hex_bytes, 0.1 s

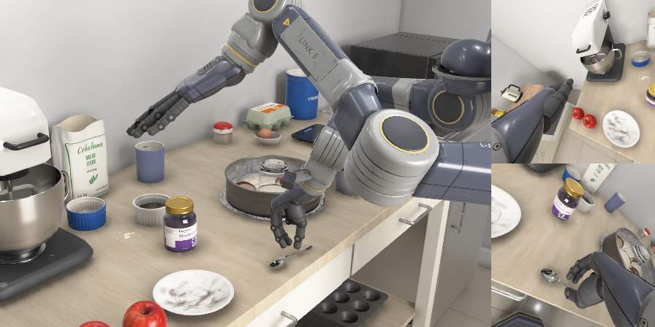R 110 618 1121, 13 98 -12, -71 18 68, 14, tips 15 32 124, 24 61 126, 6 62 125, -10 40 66, -22 39 59. L -65 323 918, 0 100 0, 99 0 12, 29, tips 55 -104 74, 26 -141 100, 5 -154 102, -18 -145 98, -40 -121 87. Camera 660, 1 37 93, 100 -2 0

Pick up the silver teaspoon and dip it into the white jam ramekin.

80080881D800800800DB1800800800800800800800800800800800800800800800800800800800800800B2A800800800800800800800800800800800800800800800
